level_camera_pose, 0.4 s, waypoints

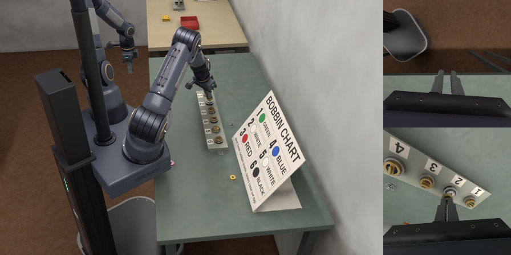R 88 1067 1508, 25 94 22, -68 1 74, 3. L -305 993 1620, 0 100 0, -2 0 100, 15. Base. Camera 1155, 0 65 76, 100 0 0
R522767627525594522432501574003 L424748655500600500498500600015 B500500500

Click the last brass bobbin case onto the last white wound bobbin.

R522767630524594525428500569000
